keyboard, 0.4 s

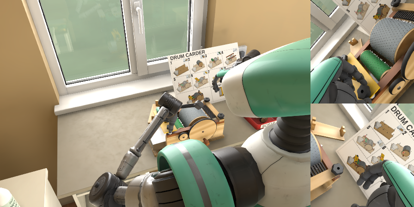R 284 642 949, 0 100 -1, -70 1 72, 36, tips 15 22 125, 24 72 125, 6 73 125, -10 40 66, -21 39 60. L 28 664 737, -3 100 -1, 6 -1 -100, 12, tips 13 -28 125, 19 -64 125, 6 -44 69, -10 -42 62, -21 -40 56. Base. Camera 1655, -3 59 80, 100 5 0

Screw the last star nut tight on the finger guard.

L> x12 thumb -4 -4 1 index 4 3 0
